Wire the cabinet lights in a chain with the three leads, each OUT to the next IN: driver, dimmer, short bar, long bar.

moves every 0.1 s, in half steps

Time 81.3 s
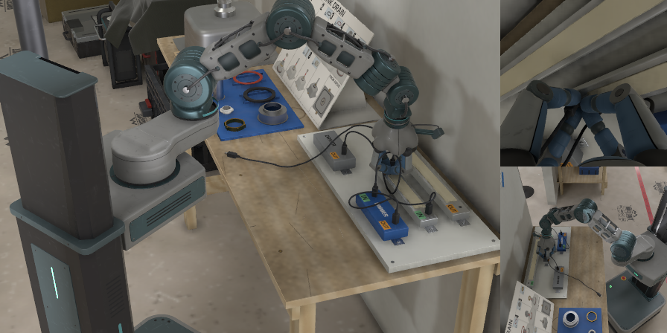C532 R581762654503597524415515449008t500482655i508500650m500508650r485500654e519661641

R499494498
hold
hold
hold
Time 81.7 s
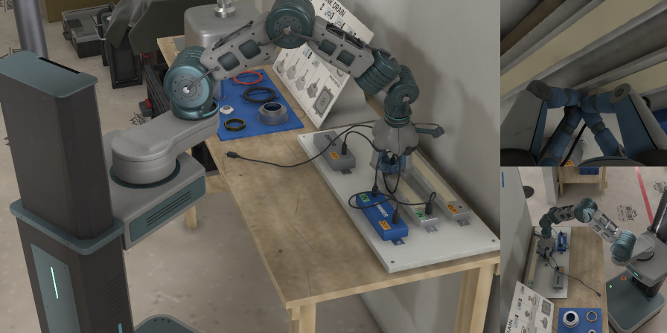C532 R581761654503597524415515449008t500482655i508500650m500508650r485500653e519660641

hold
hold
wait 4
R500502500500500500500
hold
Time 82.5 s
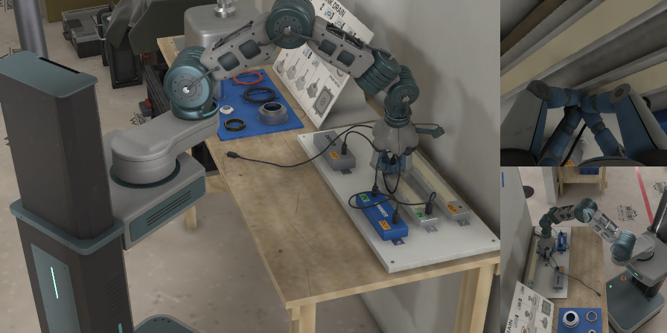C532 R581761654503597525415515450008t500482655i508500650m500508650r485500653e519660641

hold
hold
hold
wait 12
R498504499
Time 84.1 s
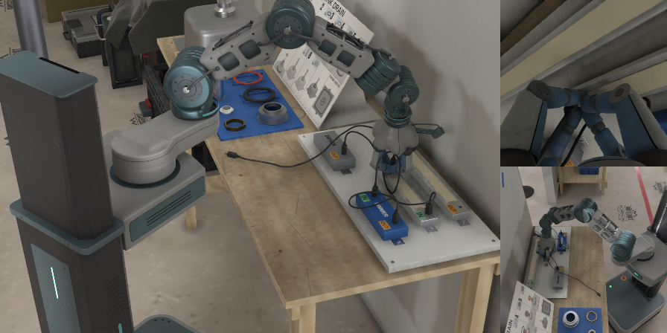C532 R581761654503597525415515450008t500482655i508500650m500508651r486500653e519660641

R498506499
hold
Rt500524485i475500480m500474479r532500476
Rt500509496i491500494m500491494r512500493
R500500500498500501500t500499500i501500500m500501500r499500500
